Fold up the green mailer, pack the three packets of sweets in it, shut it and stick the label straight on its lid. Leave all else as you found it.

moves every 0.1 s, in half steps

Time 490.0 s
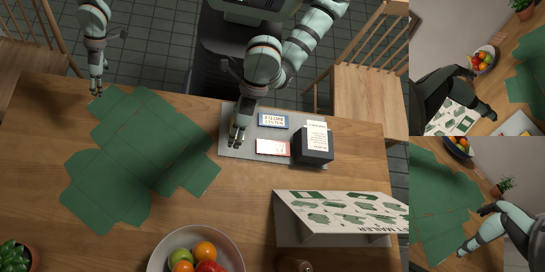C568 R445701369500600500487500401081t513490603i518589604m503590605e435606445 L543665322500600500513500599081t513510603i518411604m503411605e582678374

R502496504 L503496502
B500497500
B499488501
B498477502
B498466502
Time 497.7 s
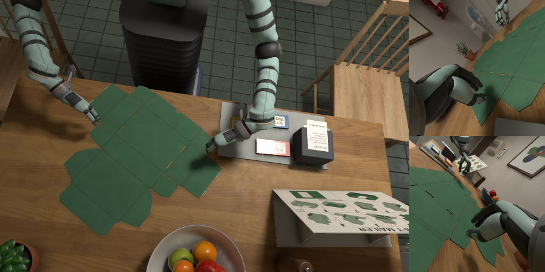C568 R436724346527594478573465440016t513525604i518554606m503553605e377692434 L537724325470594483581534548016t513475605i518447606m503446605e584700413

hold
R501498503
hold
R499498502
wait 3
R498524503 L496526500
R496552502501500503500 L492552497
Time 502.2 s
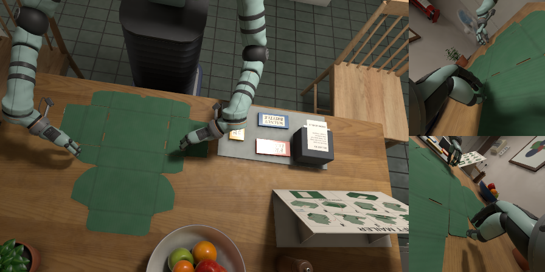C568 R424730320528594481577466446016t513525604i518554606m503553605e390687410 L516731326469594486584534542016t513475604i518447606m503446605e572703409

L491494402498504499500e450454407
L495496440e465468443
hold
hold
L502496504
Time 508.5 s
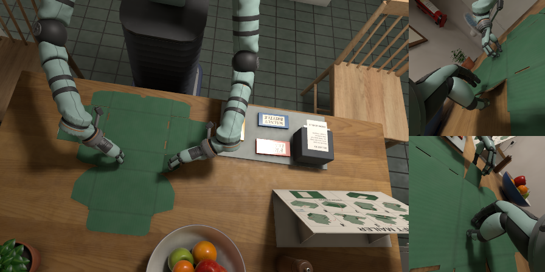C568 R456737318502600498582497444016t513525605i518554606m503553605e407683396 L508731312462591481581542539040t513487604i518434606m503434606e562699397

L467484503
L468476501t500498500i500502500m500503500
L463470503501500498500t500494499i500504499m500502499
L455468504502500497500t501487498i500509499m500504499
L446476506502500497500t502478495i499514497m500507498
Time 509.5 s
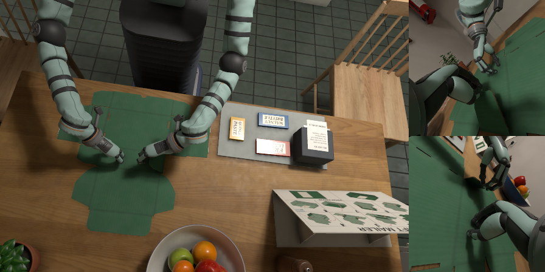C568 R456736318503600498583497444016t512525605i518554606m503553605e407683396 L482729315468594485585535540000t514460598i517450602m503444603e551697394

R486462503492500490500t500500499 L475542506t500503503e483494494
R474472507490500486500t501500500 L485530509499498497500t501492497i500510497m500508499e492492495
R459482509487500483500 L480508525504498490500t498514505i501495502m500500501e503490492
R444488507488498481500 L472490541509500482500m500498502
R426492505489500484500 L472488544512502477500t499515505
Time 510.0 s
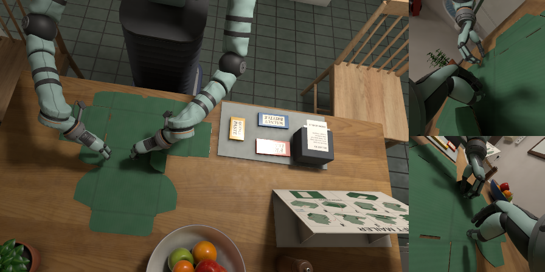C568 R445730319517598488581480445016t512525605i518554606m503553605e397685403 L476734321478597490587524542011t513472604i518448605m503447605e550696392

R411494506489500484500 L478496538512500477500
R399498507489500484500 L485506535513500475500t500502500m500499500
R398502509491500485500 L490516531512500474500
R436518507494500491500 L495524518507500485500
R481534504 L500526507e493496496
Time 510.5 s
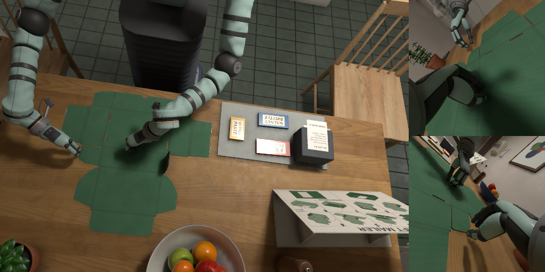C568 R423733320529594480578465448016t512525605i518554606m503553605e391688410 L473737328497600499590504544017t512476604i518447605m503446605e546694391

R501532503 L505518503e499496494
R504520500 L506518502t501499501
L502518501
R499502497 Lt501500501i500501500m500501500
Lt501495499i500505499m500503499
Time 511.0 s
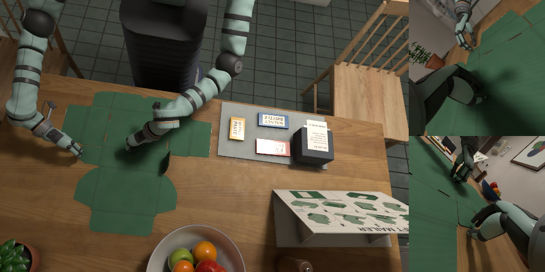C568 R424737320528594480578466447015t513526605i518554606m503553605e393689409 L473737329497600499590503544014t512474604i518447605m503447605e546693390

Lt501502501i500499500m501500500
R501496498 Lm500499500
R501478498t500499500
R501464498 Lt501503501
R507486497
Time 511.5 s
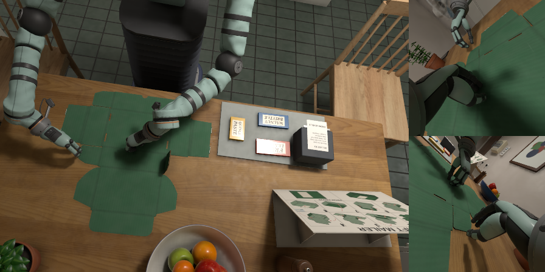C568 R424732320528594480578466447016t512525605i518554606m503553605e391688410 L473737329497600499590503544015t512474604i518446605m503446605e546693390

R513516494500498500500
R510522495 Lt501503502
R504516498
hold
hold
hold
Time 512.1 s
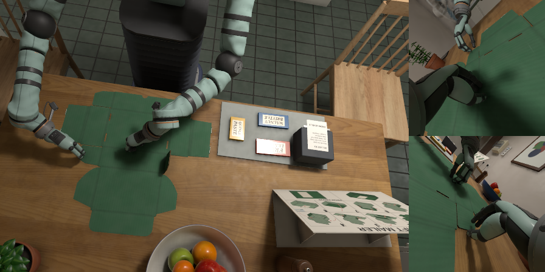C568 R425737319528594481578466448016t513525605i518554606m503553605e394689408 L473737329497600499590503544015t512474604i518446605m503446605e546693390

hold
R501500498 Lt502504501
R500500496
hold
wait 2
R511500497
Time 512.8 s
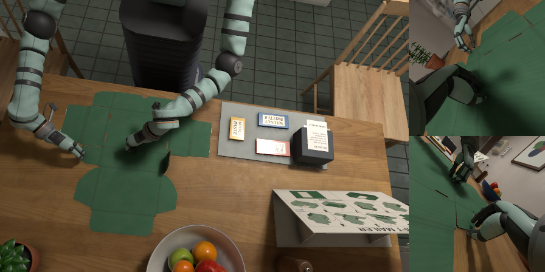C568 R425737319528594481578466448016t513525605i518554606m503553605e395688408 L473737328497600499590503544016t512474604i518446605m503446605e546693390

R521498497
R520498498
R514498500 Lt502505501
R510496499
R507494497t504505499 Lt502504502
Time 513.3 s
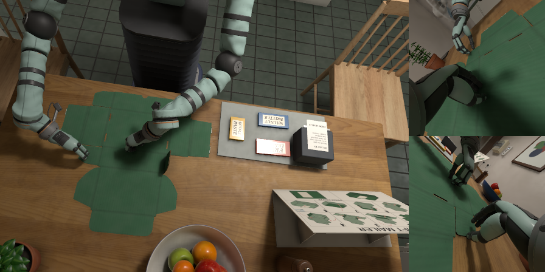C568 R429736319528594481578466448020t509521605i518554606m503553605e396689408 L473737328497600499590503544016t512475604i518446605m503446605e546693389

R506488499 Lt503504502
R506478499t505508499
R512468500t505509499
R519462500501500498500t506510498
R530458498t507511498
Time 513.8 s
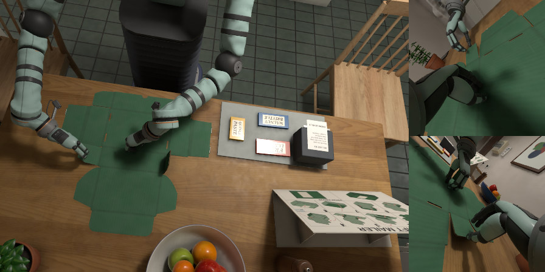C568 R430730318528594481578466448022t509519605i518554606m503553605e393688408 L473737328497600499590503544016t512475605i518446605m503446605e546693389

R540460497t508512498
R547468497t508514497
R552476497t510514497i500502500m500502500
R548476495e505494489 Lt504504501
R535480494t510511497i500502500m500503500e501494491
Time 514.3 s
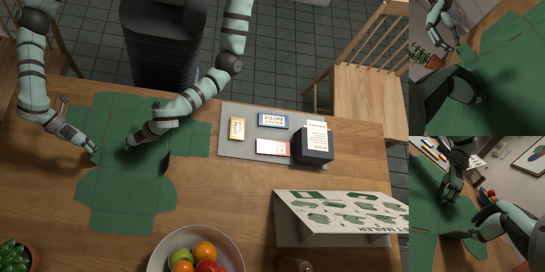C568 R440720318527594481579467448013t514529603i518555606m503555605e392685406 L473737329497600499590503544016t512474605i518446605m503446605e546693389

R488488497497500493500t505500499i500503500m500504500e492500505
R445502501494500491500t497492502i500502500m500502500 Lt503505501
R434526503494500491500t495486503i500505500m500505500
R444544503495500492500t495491502i500502500m500501500
R469550500497500493500t497489501i500506500m500506500 Lt502505501
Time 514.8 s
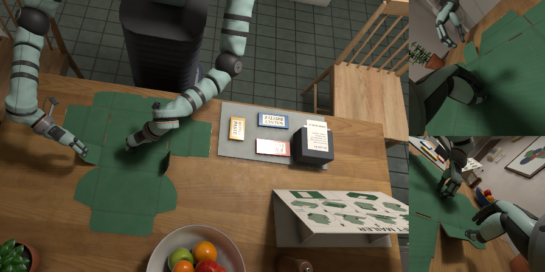C568 R430724318533592477576460449026t515521605i518560606m503560606e391687409 L473737328497600499590503544016t513475604i518446605m503446605e546693389

R490546496498500496500t498492500i500506500m500506500
R499528497
hold
hold
hold
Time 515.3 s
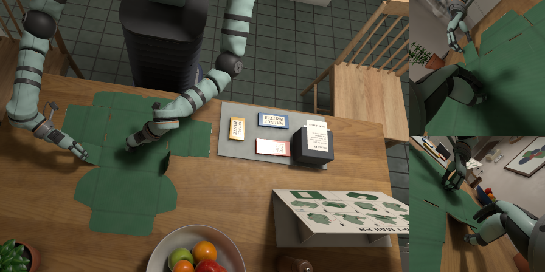C568 R428731317535591476575458450040t513513605i518566606m503566606e395689408 L473737328497600499590503544016t513475604i518446605m503446605e546693390

R513502499
R524502499
R527490498
R529476499t500502500i500499500m500499500
R537464497502502501500i500498500m500498500 Lt503505502
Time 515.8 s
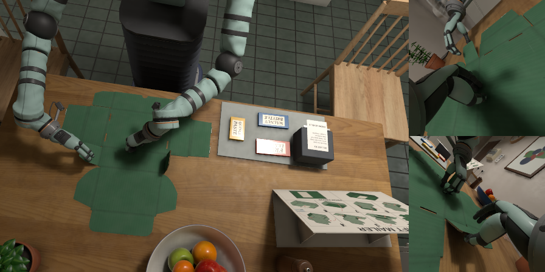C568 R434729317535591476575458450040t513513605i518566606m503566606e395689408 L473737328497600499590503544016t513475604i518446605m503446605e546693390

R546460498t500504500i500496500m500497500
R555468499502500504500t500504499i500497499m500498499
R560484498504498505500t501513498i500492499m500496499
R562502499504498505500t502523494i499487497m500493498
R560518498502500504500t503525493i499486496m500493498 L505514503
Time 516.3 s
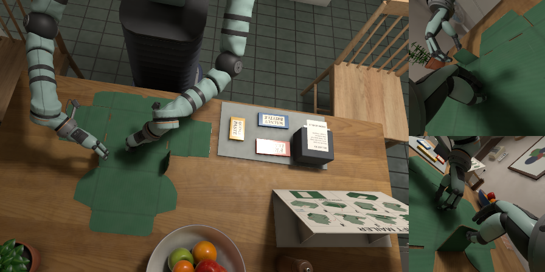C568 R449724317531593479577462448021t513524603i518556604m503560604e397688406 L473737328497600499590503544016t513475605i518446605m503446605e546693389

R552534500504500505500t502515495i500492497m500496498 L513484501498500503500
R542544501504500505500t501508498i500494499m500494499 L526450500496498510500t502506501
R531540503t500504500i500495500m500494500 L542432508489498521500t499501500
R520528510499500502500t500502500i500496500 L558442520485500528500t498497499
R508500540500500504500t499496502i500500501m500499501 L568458531485500531500t498496499
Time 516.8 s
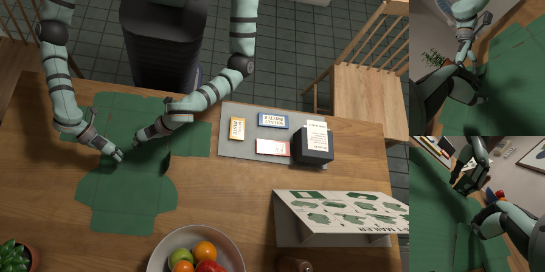C568 R459734317529594481578466448000t514539600i517547603m503551603e405691404 L481726330485598492588517544020t514478606i518446605m503446605e559696394

R500474575503500507500t499486505i501506502m500503502 L572470536486500529500
R502466591508500510500m500503502 L575482542492502521500
R507468594511500512500t499488503 L577492551496502510500
R510478594512500515500t500495501i500502501 L576498560
R510490594512498515500t500499500 L574500566501500503500e565504569
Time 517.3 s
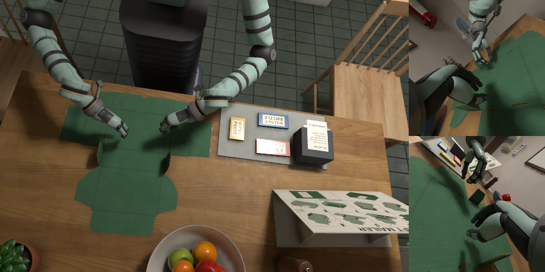C568 R460727340518597487581478445016t513525604i518553605m503554605e389692416 L501722342470594485584534542017t513476605i518446605m503446605e581701412

R509500595512498515500 L568508571e558504577
R506508596512500515500 L561520576e551500580
R506516596512500515500 L554532579e544498587
R505524590512498515500 L547542575e534498585
R503534556508498510500 L528546549e511504557
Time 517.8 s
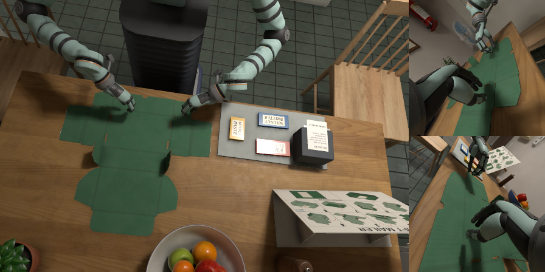C568 R461731366504600496583494444016t513525604i518554605m503554605e383693425 L517729362469594485584534542017t513476605i518446605m503446605e594701435

R500540519 L509546515
R499536502 L502536501
R498530499 L500520500
R499518502 L499508502
hold
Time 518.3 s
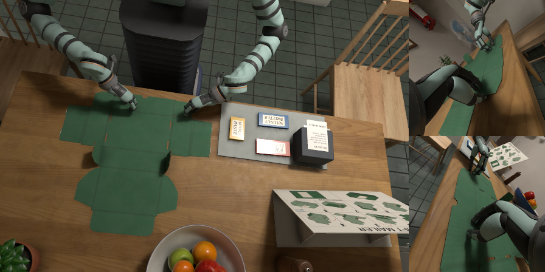C568 R461738368503600498583497444016t513525604i518554605m503554605e385695427 L519737365469594485584534542016t512474604i518446605m503446605e593702439

hold
Rt500499501
L498502499
Rt501499502 L492500502t501502500
L486500503
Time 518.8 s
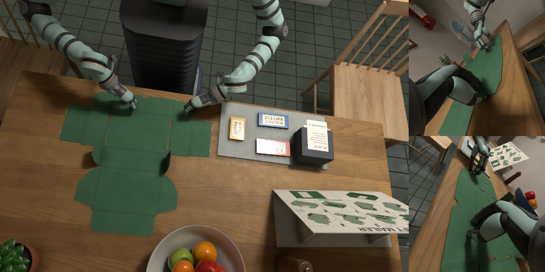C568 R461737368502600498583497445016t512525604i518553605m503554605e385695427 L518737365469594485584534542015t512474604i518446605m503446605e593703438

L485498502
L485498502
L488498500t504500500
L491494499t505498500
L493488500t506496500
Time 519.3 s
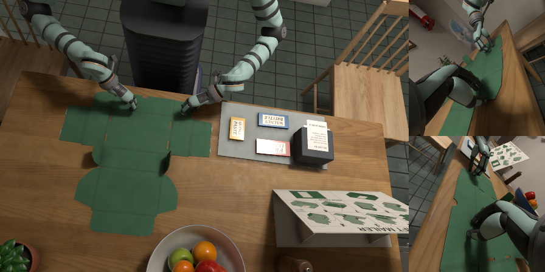C568 R462737368502600498583497445016t512525605i518553605m503554605e385695427 L516736365469594485584534542021t509480605i518446605m503446605e592703438

L493480500t507494500
L490468501t508492500
Rt501500500 L483460501t508491499
L473456502t509489499
L460458503t510487498e482510484
